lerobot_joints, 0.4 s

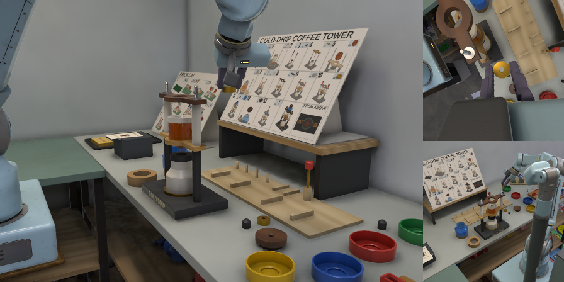R joints 66 33 50 92 -10 82 -123, 523 -162 1098, 16 59 -79, 96 -26 0, 26. Torso joints 501. Camera 115 -840 1146, 48 85 -21, 87 -49 0
{"j1.pos": 65.6, "j2.pos": 32.9, "j3.pos": 50.4, "j4.pos": 92.0, "j5.pos": -10.0, "j6.pos": 82.0, "j7.pos": -122.7, "grip.pos": 36, "t1.pos": 500.8}

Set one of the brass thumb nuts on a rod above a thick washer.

{"j1.pos": 69.5, "j2.pos": 27.2, "j3.pos": 56.5, "j4.pos": 98.6, "j5.pos": -10.3, "j6.pos": 88.0, "j7.pos": -131.2, "grip.pos": 23, "t1.pos": 500.8}
